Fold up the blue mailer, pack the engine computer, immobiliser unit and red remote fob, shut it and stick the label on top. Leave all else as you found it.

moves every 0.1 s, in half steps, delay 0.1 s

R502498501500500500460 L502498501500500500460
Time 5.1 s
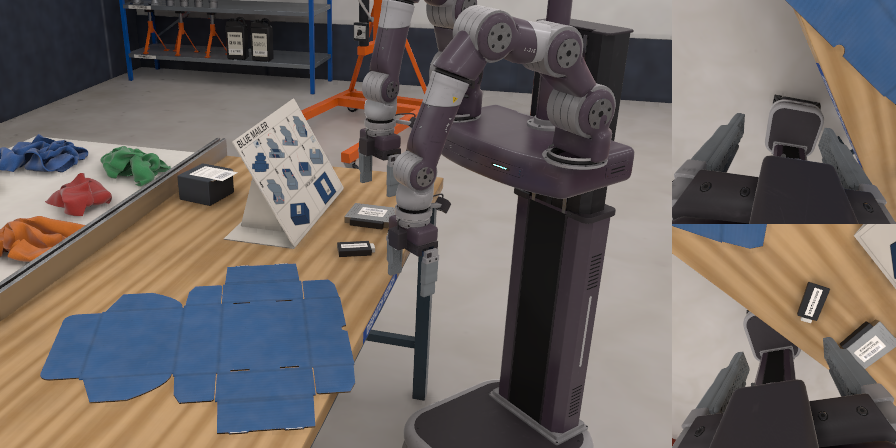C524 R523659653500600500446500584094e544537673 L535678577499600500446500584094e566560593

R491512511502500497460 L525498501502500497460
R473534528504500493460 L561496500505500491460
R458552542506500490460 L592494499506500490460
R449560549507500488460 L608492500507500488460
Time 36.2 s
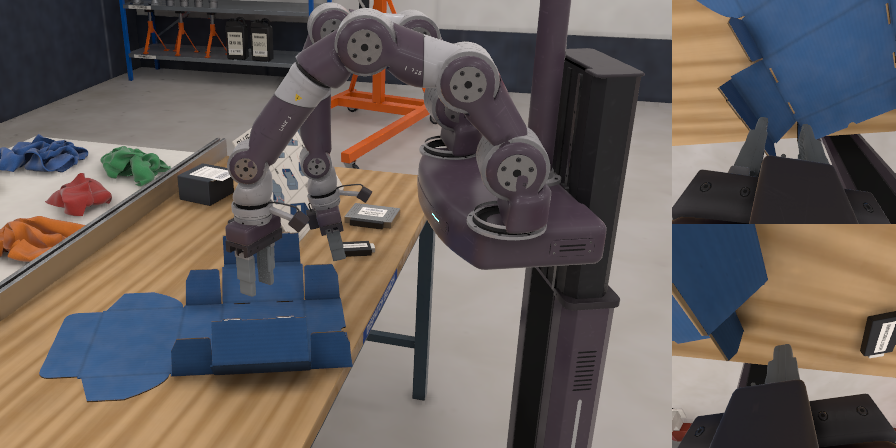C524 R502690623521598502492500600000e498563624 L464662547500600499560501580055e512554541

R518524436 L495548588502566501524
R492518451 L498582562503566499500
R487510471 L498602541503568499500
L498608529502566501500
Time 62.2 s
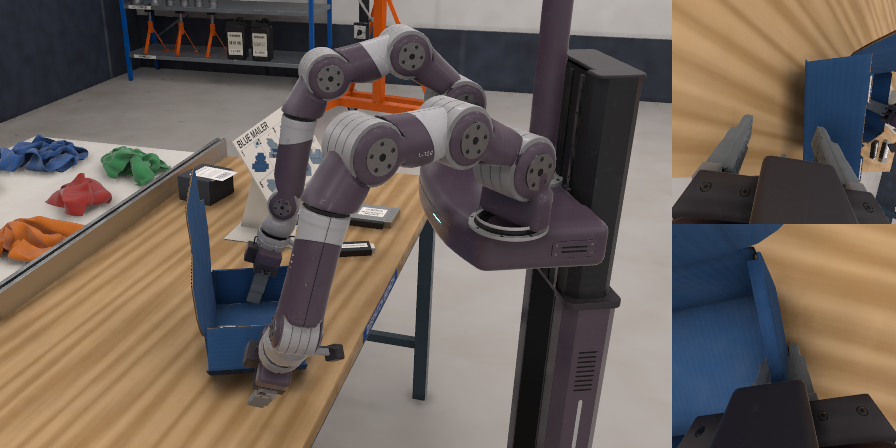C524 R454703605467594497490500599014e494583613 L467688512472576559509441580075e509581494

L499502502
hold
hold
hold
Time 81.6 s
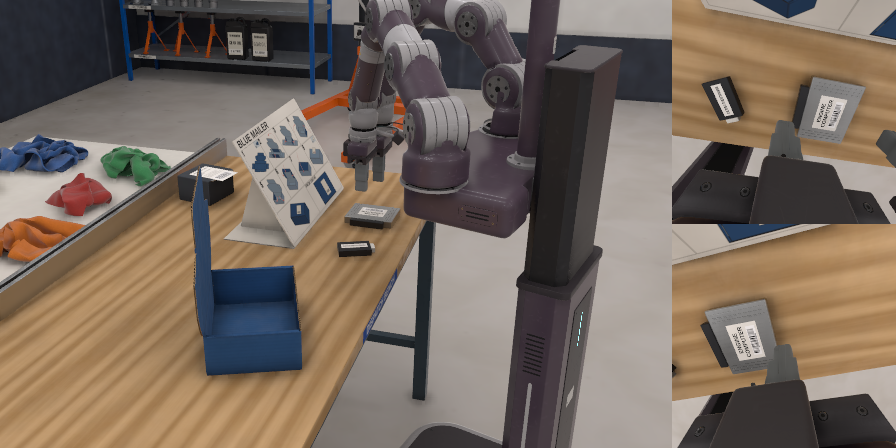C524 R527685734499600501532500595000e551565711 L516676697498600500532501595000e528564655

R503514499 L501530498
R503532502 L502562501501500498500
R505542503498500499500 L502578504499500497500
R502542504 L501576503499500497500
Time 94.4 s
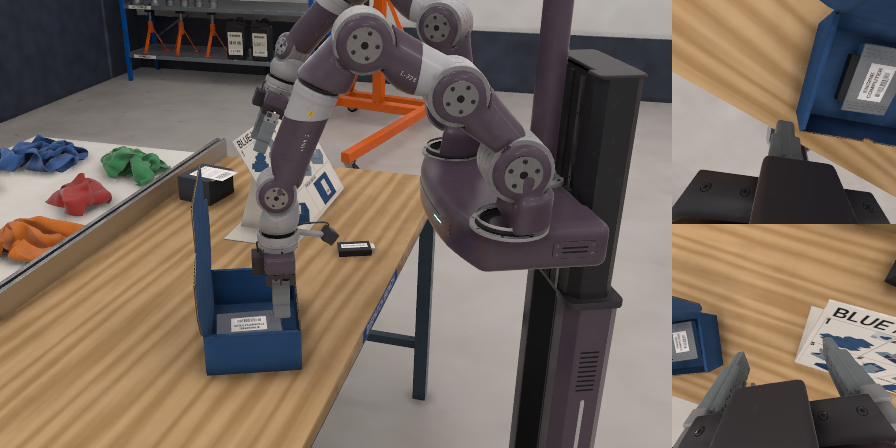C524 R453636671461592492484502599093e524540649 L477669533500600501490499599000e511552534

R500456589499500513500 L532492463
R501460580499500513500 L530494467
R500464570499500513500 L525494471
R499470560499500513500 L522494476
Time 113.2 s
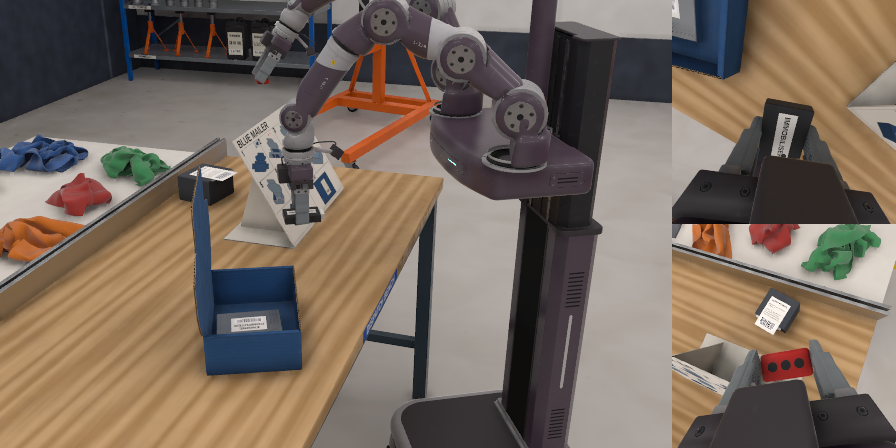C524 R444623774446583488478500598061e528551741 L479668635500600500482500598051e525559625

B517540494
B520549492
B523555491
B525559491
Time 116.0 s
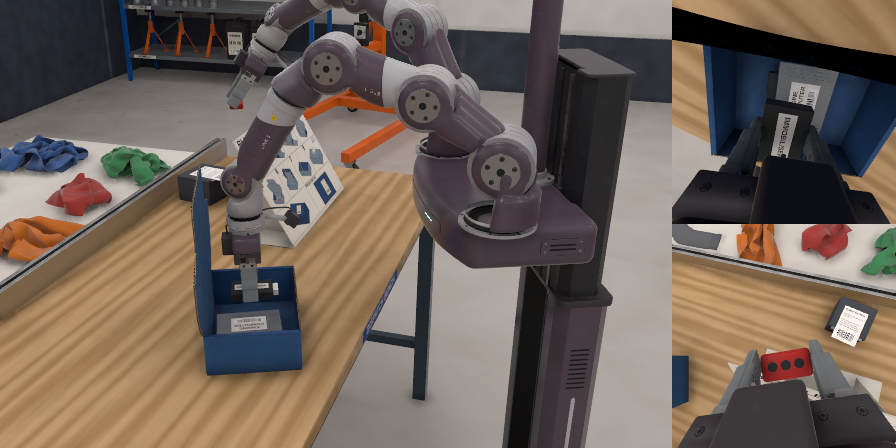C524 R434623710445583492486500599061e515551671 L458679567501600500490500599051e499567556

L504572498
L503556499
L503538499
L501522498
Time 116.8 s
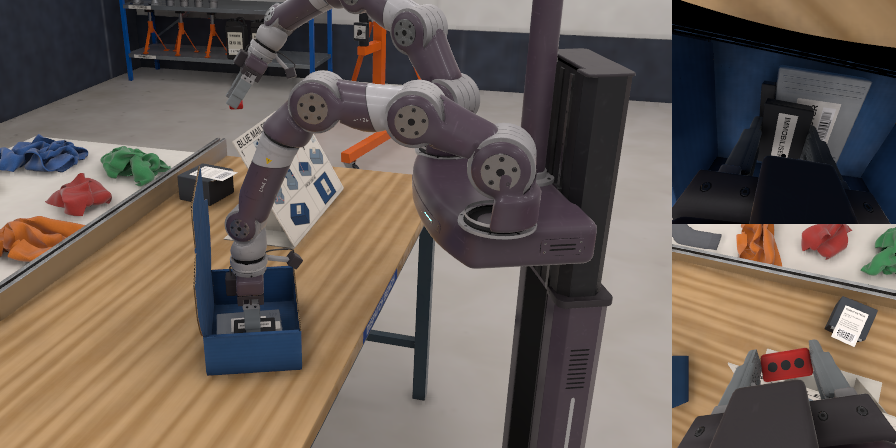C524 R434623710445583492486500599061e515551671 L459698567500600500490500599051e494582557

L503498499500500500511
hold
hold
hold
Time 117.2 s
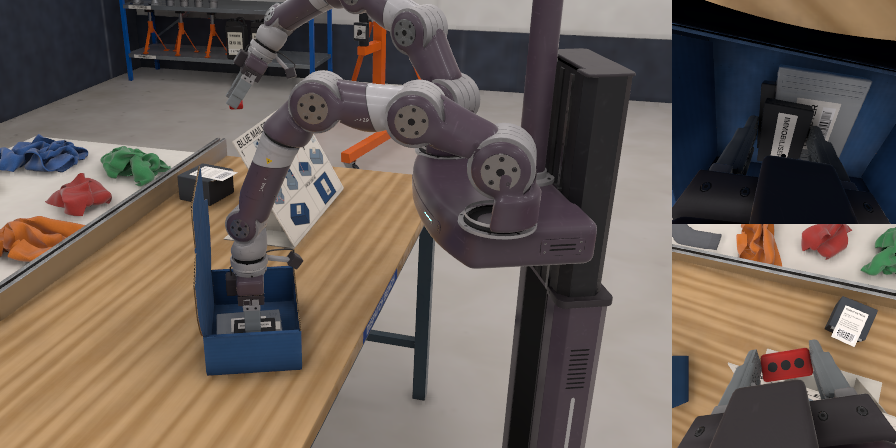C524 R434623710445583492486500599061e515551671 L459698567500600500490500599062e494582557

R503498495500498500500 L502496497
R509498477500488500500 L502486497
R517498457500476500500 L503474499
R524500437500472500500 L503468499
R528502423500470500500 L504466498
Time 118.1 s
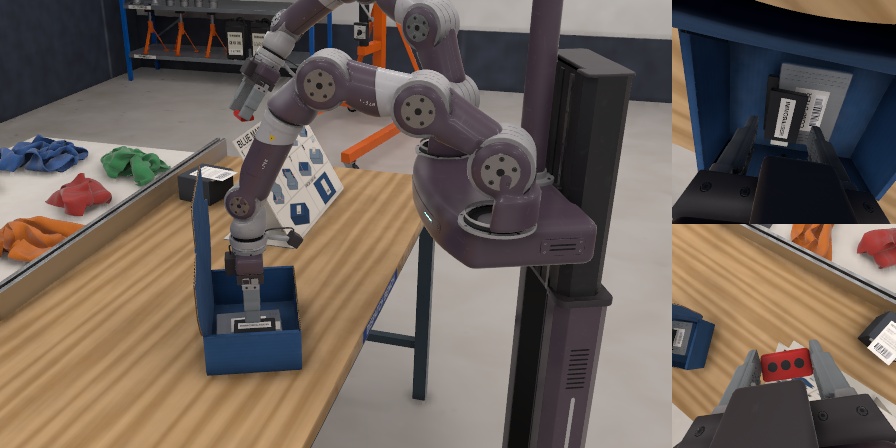C524 R442624685450583476455499590061e520545662 L459686567500600500490500599062e497572556

R541508387498468499500 L511456481
R538514387498470499500 L518466466
R529526387500470500500 L519470460
R522540390500468500500 L521472457
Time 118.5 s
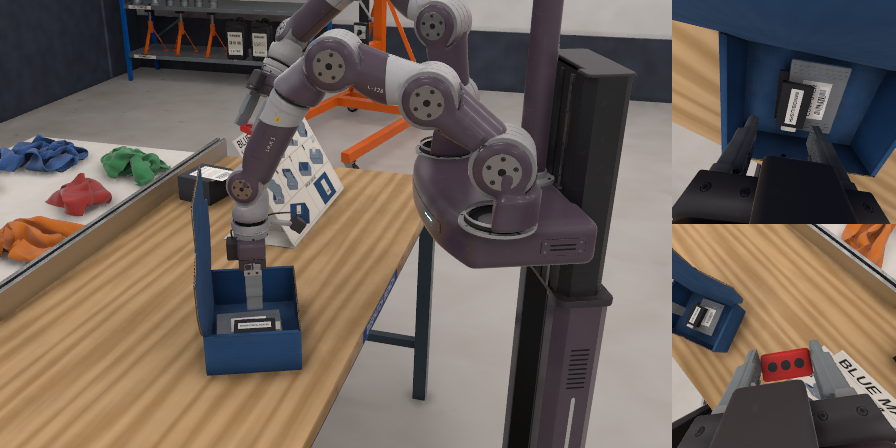C524 R449627662456583465437500578061e525541653 L461677562500600500490500599062e500564554

R515552394498468499500 L523478455
R510556399498470499500 L525486452
R510558399500470500500 L527490451
R510556399500470500500 L528490449
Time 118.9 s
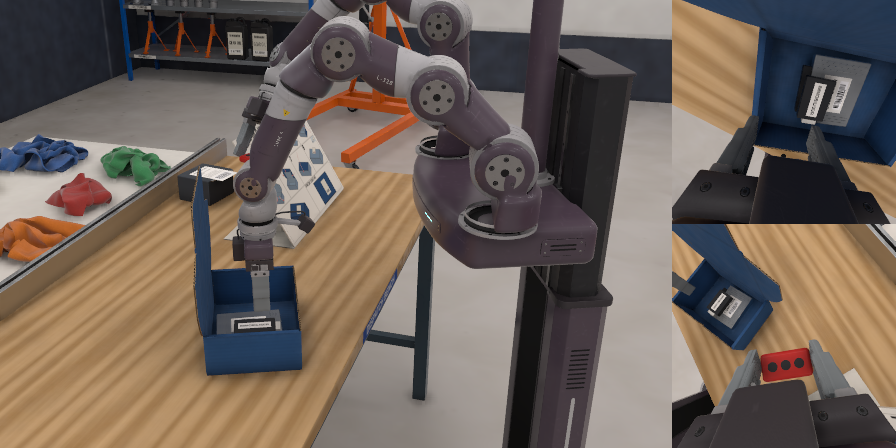C524 R451638640466583456421500562061e521543647 L466673552500600500490500599062e503558548

R511556397499470502500 L527490448500500500500
R512558400497470501500 L527490448
R511556401500470500500 L527490448
R511556401500470500500 L527490451
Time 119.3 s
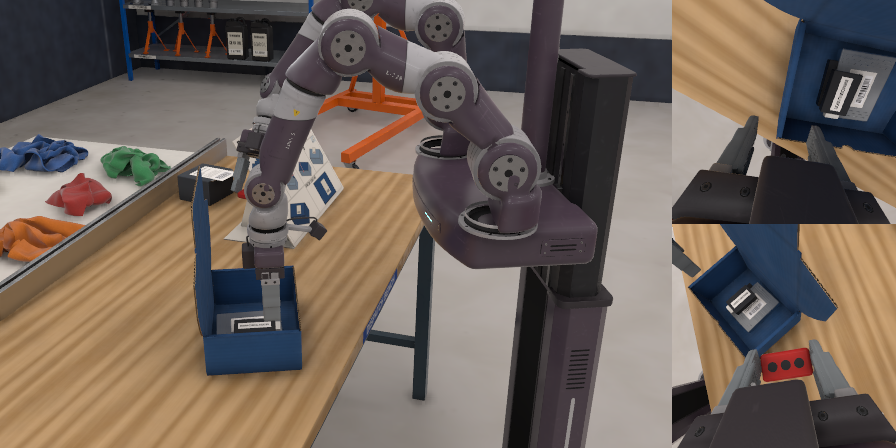C524 R453651618476583450410500543061e514550641 L471671542500600500490500599062e506554541

R511558401499472502500 L526490453
R509556405499472502500 L525490455
R509552412499470502500 L524490456
R509546419499470502500 L523492458
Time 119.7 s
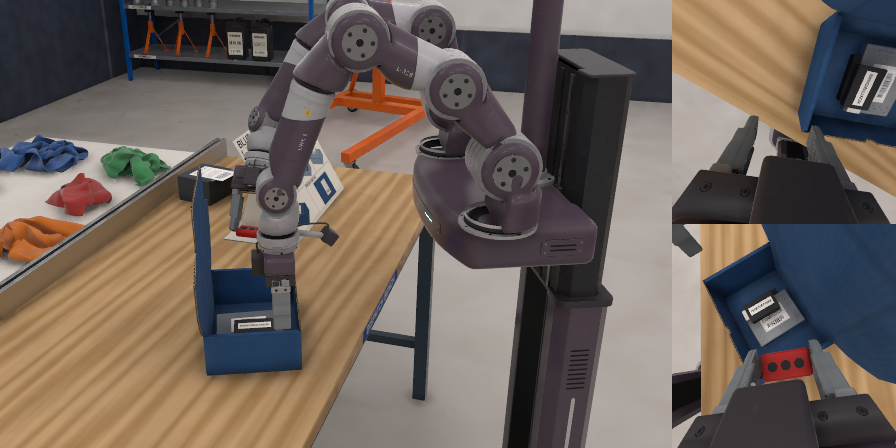C524 R455663598488583446403500522061e506559632 L476670532500600500490500599062e509551534

R509540428497472501500 L520492463
R508534437500472500500 L516492470
R508530449500470500500 L515494476
R507524462500472500500 L513494478
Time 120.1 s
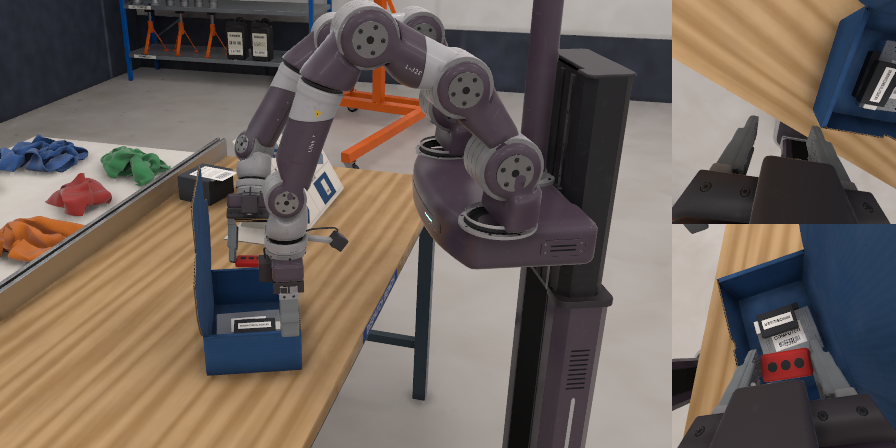C524 R457672583500583445400500500061e500568624 L480668524500600500490500599062e511549529

R505512480499484502500 L508496486
R504502493499494502500
hold
hold
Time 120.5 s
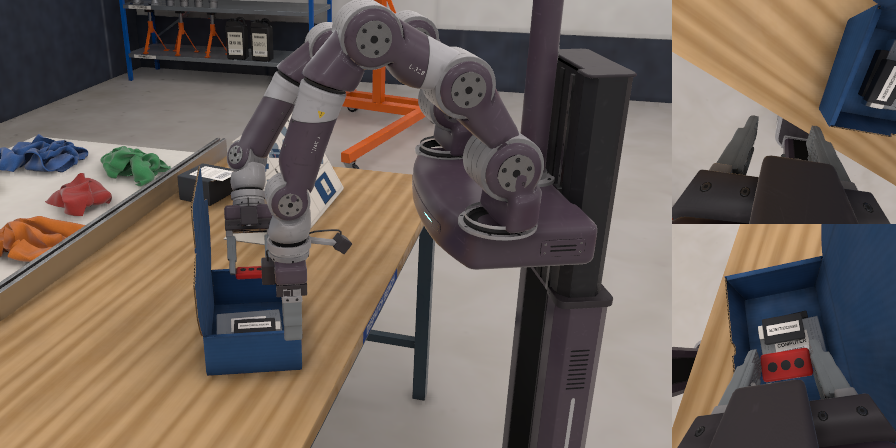C524 R457674579505583445400500490061e498572620 L481668522500600500490500599062e512549527

hold
L502498501
R499500502
R500500504
L501498503
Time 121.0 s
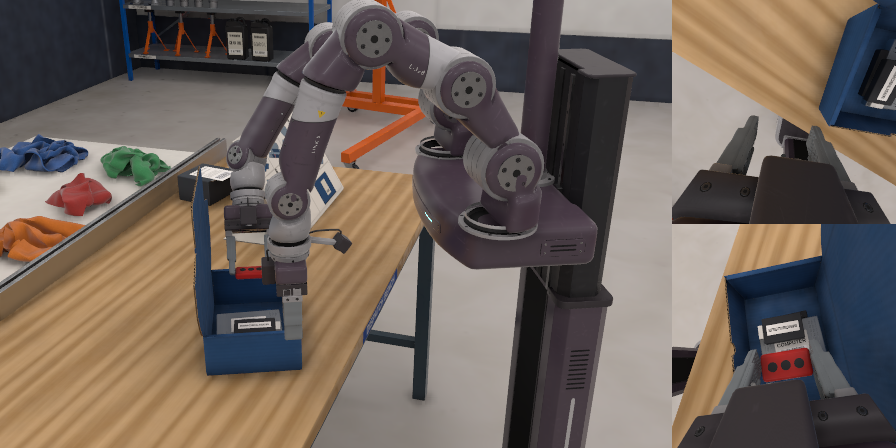C524 R457674579505583444400500490061e497572620 L481668522500600500490500599062e512549528

hold
hold
hold
R500538500
R500578500
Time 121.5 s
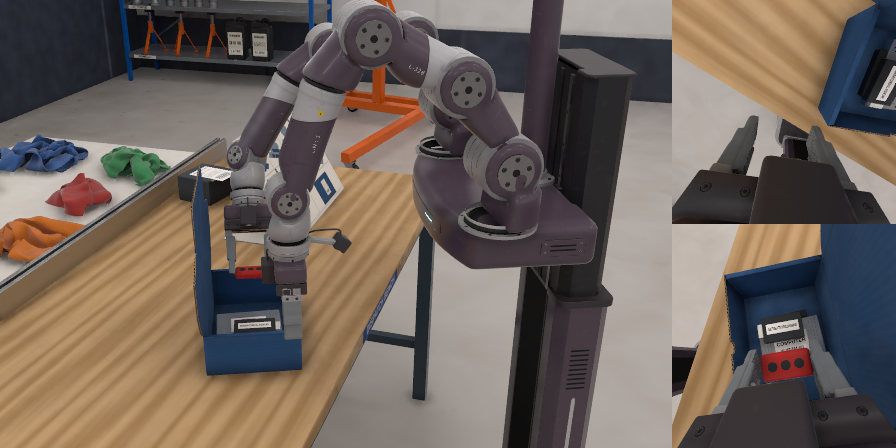C524 R457675580505583444400500490061e497572621 L481668522500600500490500599062e512549528

R500588500 L502498501
R501578503
R501556503
R502536501
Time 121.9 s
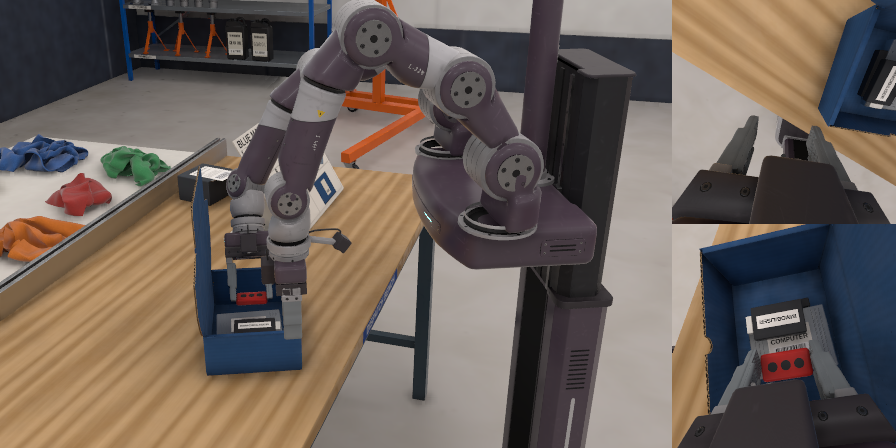C524 R457691580506583444401500489061e493586620 L481668522500600500490500599062e512548528

R502522501
R502514501
R502506501
hold
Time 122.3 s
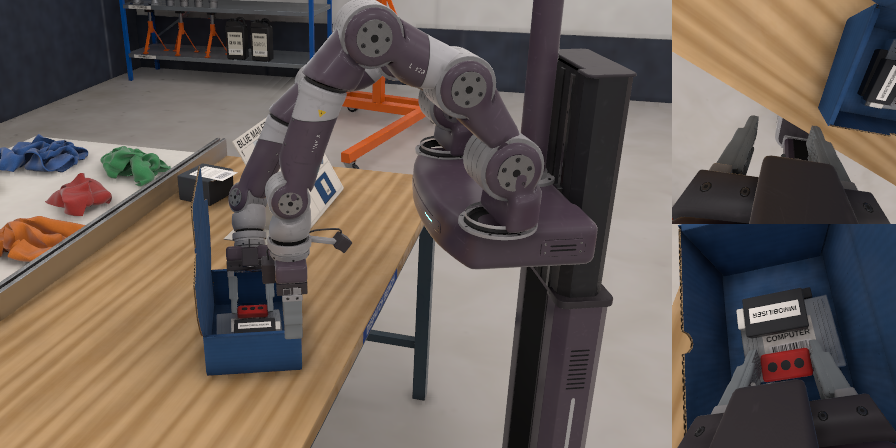C524 R457697580506583444401500490061e492591620 L481668522500600500490500599062e512548528

hold
R502500501500500500511
hold
hold
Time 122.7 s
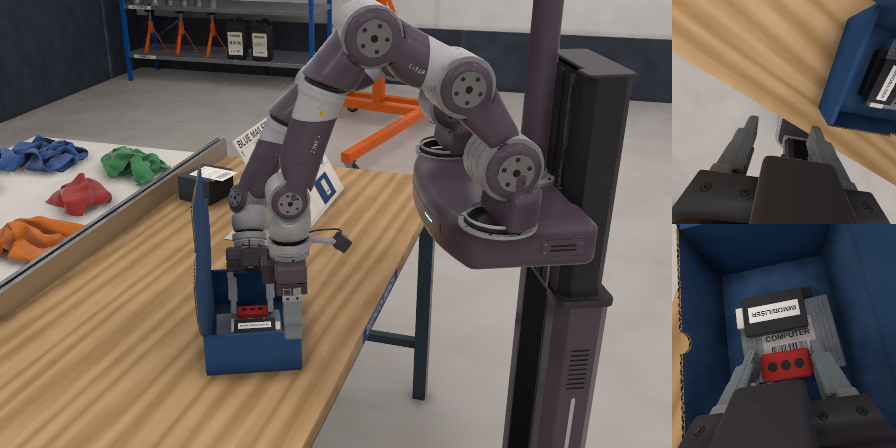C524 R457698580506583445400500490072e492591620 L481668522500600500490500599062e512549528

hold
R503486499 L497494501500510500500
R503468499 L487488502499526502500
R502446501 L476484504499538502497
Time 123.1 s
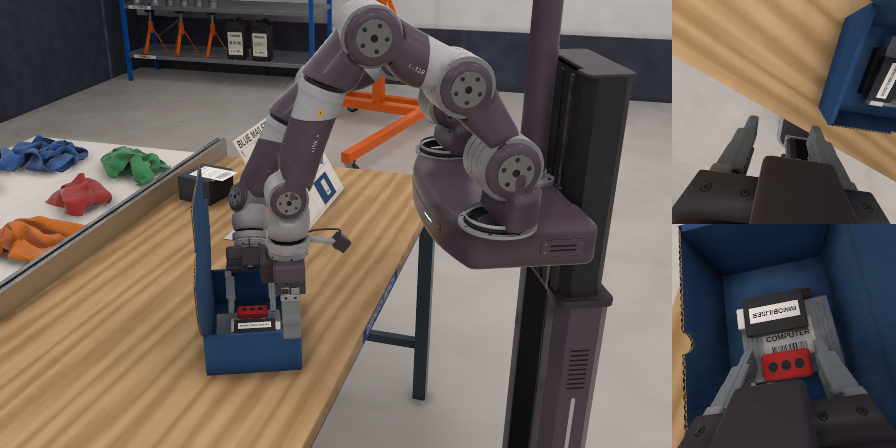C524 R457696580505583445400500490072e492591620 L480667522500600500495500600062e512548528

R503428502 L471480506499542502500
R512416503503500499500e516422500 L466476505498542503497e500500504
R527412505509500501500e510450499 L461472507498542503500e495496509
R549420511514500504500e548408494 L460472508496542502497e496498507
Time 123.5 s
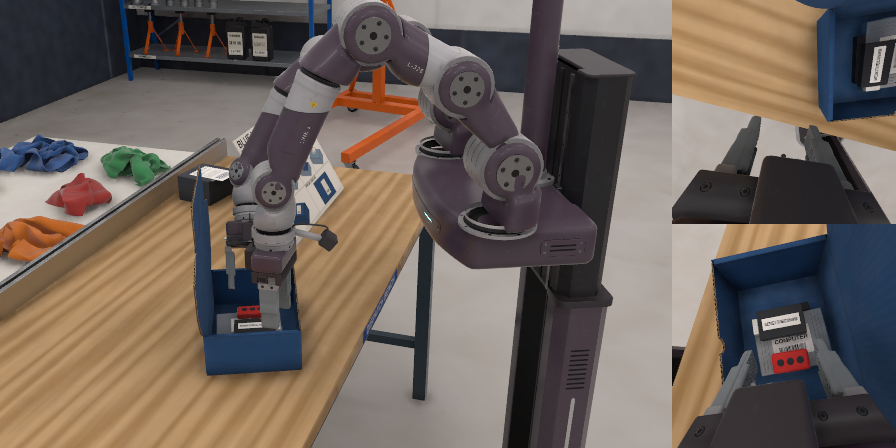C524 R458681580505584446400500491072e495578620 L473663523498600499525502597056e512548529

R572436520519500507500 L458472507496542502500
R563446536520500505497 L458472507498542503497
R519444554521500504500 L458470507499542502500
R477440565522500502497 L455470508499542502497
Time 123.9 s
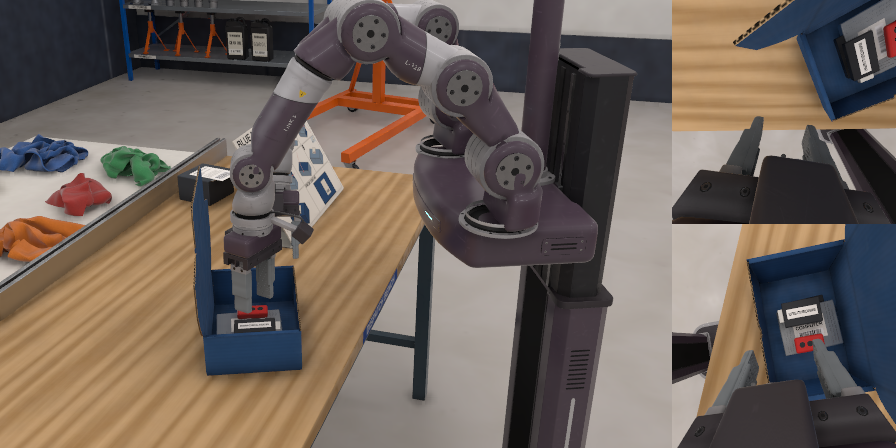C524 R469667586500590457400496491069e507560620 L464657524496600498554504584050e511547531

R453440570521500504500 L455472508498542503500
R446442570521500504497 L455472508498542503497
R446440570521500504500 L458472507498542503500
R444440569523500505497 L458470507498542503497
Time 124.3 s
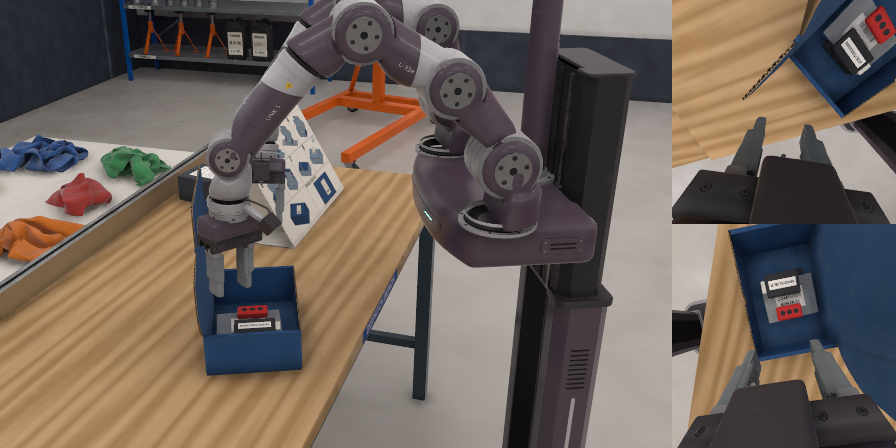C524 R459655600497596471401495491063e509550624 L454651526495600498577506563044e510548532

R441442567523500505500 L460470508498542503500
R429452555523502505497 L458470507498542503500
R413466536522502506500 L461474507499542502500
R409480519522502506497 L462476505499542502500
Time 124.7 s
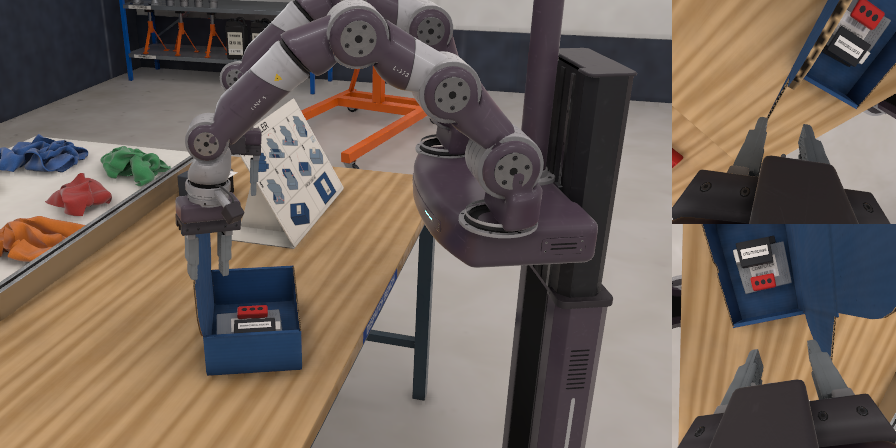C524 R445644612494599486401493491057e508548627 L445645528492600498593508536041e508550533

R416490507522500506500 L464478506498542503500
R438514502519500504497 L474498505497532501500
R474550501510500499500 L492542502500516496500
R496570502503500495497 L503568502501504494500
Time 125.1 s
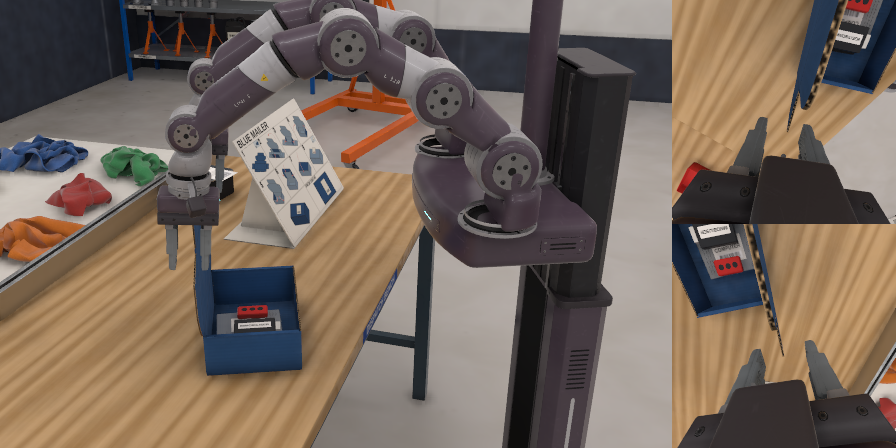C524 R430645614492600499401492490051e498556624 L438644529492600499599508510041e505553534

R502566501502500492500 L506564501500500493500
R503544502501500494497 L504544500500498493497
R504518500 L503518499
R504502500500500500497 L504502500500500500497
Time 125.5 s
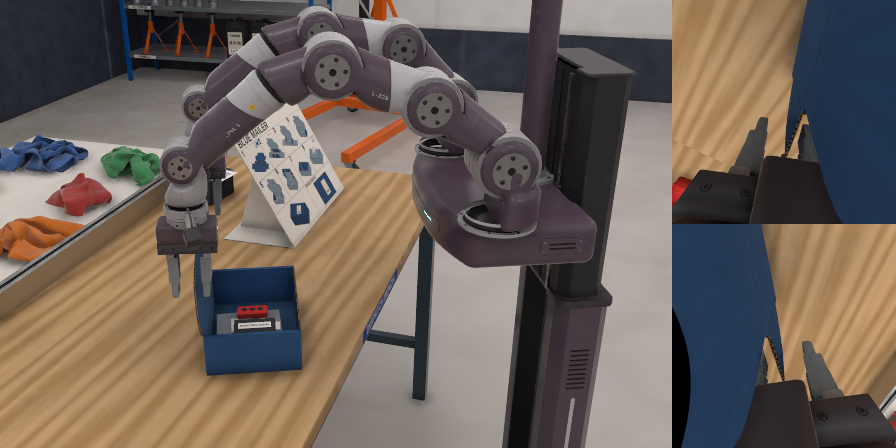C524 R430657614497600500401497490045e492564623 L439656529498600500599502510038e499561533

L506498501500500500497
R502498501500500500497 L504498500500500500497
L500498500500500500497
R500498500499502502497 L500498500500500500497
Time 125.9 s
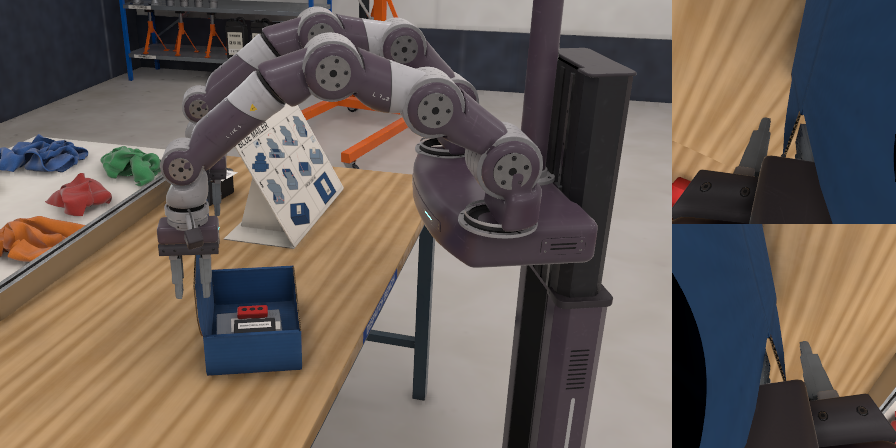C524 R430657614497600500401497490039e492565623 L439656529498600500599502510032e499562533

L502498501500500500497
R504498500500500500497 L504498500501500503497
L504498500501500503497
R502498501500500500497 L503498499500500500497
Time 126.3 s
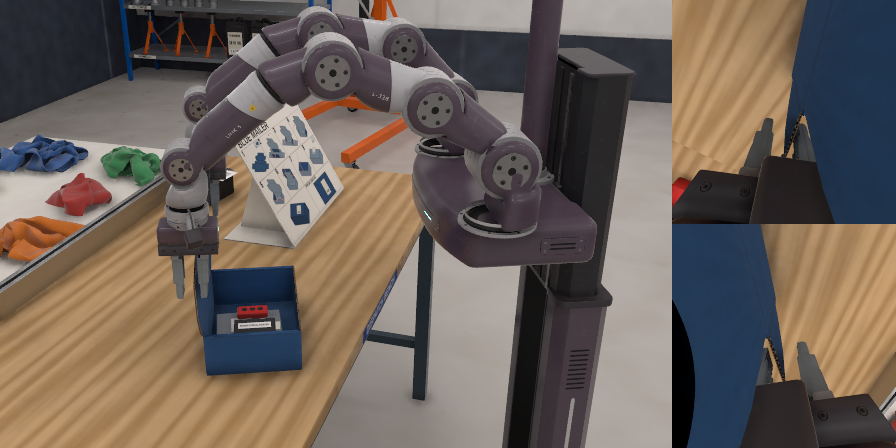C524 R430657614497600500401497490033e492565623 L439656529497600500599503510026e499562533

L500498500500500500497
R502498501500500500497 L500498500500500500497
L502498501500500500497
R503498499500500500497 L504498500500500500497
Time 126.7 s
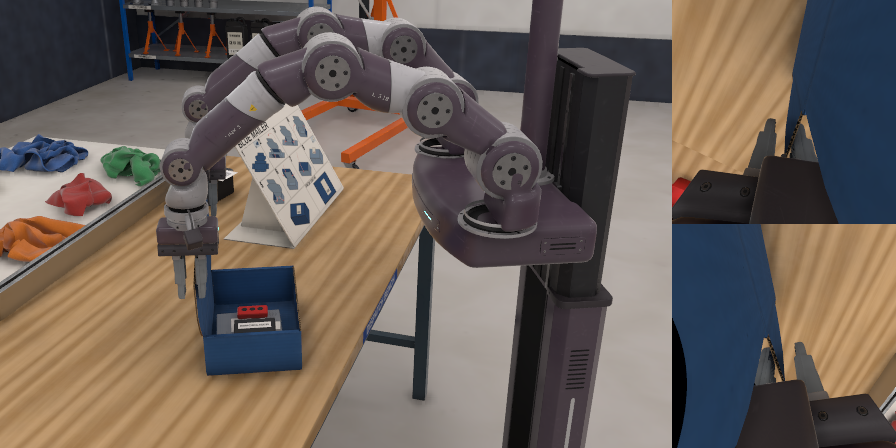C524 R430657614497600500401497490027e492565623 L439656529497600500599503510020e499562533

R503498499 L504498500500500500497
R503498499500500500497 L503498499500500500497
L502498501500500500497
R502498501500500500497 L502498501500500500497
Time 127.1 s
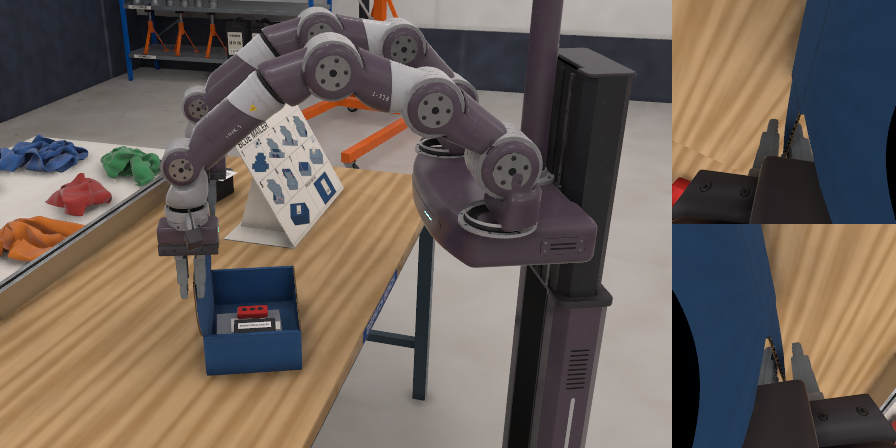C524 R430657614497600500401497490021e492565623 L439656529497600500599503510014e499562533

L502498501500500500497
R502498501500500500497 L502498501500500500497
L503498499500500500497
R503498499499500502497
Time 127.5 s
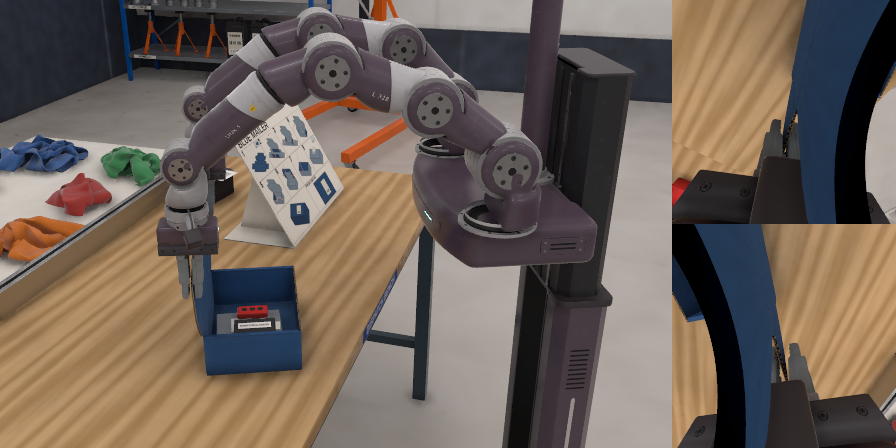C524 R430657614498600500401498490015e492565623 L439656529498600500599502510008e499562533

L503498499500500500497
R504498500500500500497
hold
R502498501500500500497
